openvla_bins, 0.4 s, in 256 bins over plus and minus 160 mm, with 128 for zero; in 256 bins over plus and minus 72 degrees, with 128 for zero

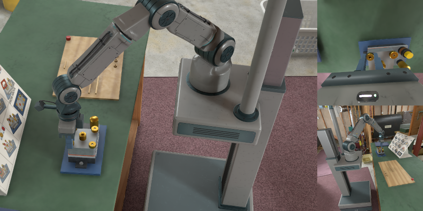R -283 116 1576, -7 73 68, 1 -68 73, 22. Base. Camera 1286, 8 -73 -68

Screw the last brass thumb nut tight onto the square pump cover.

128 128 128 122 189 185 25 128 128 128
